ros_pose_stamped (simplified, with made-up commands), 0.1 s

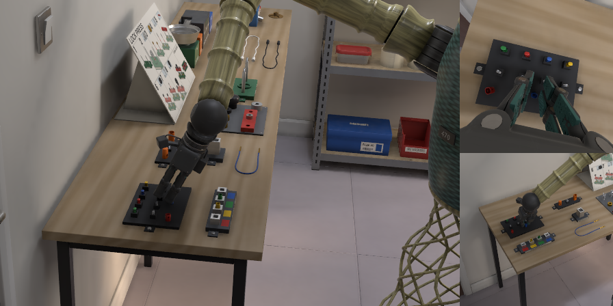R 799 -267 44, 36 -23 -91, -53 -85 0, 22. Base. Camera 1312 1313 962, -35 -83 -44, -93 37 5
pose: {position: {x: 0.7988, y: -0.2671, z: 0.0443}, orientation: {x: 0.938, y: -0.269, z: 0.209, w: 0.060}}
gripper: {position: 0.0219}
base: {forward: 0.0000, left: 0.0000, turn_left: 0.000}

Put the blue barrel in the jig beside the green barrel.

pose: {position: {x: 0.7982, y: -0.2675, z: 0.0437}, orientation: {x: 0.938, y: -0.269, z: 0.209, w: 0.060}}
gripper: {position: 0.0099}
base: {forward: 0.0002, left: 0.0000, turn_left: 0.000}
